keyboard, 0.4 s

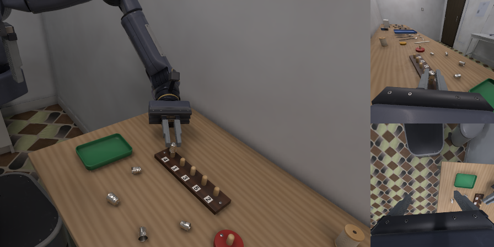R -308 217 371, 0 100 0, 65 0 76, 110. L 15 405 504, 16 27 -95, -99 0 -17, 16. Camera 460, 6 57 82, 99 -11 0

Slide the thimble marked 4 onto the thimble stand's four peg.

L> f14 x4
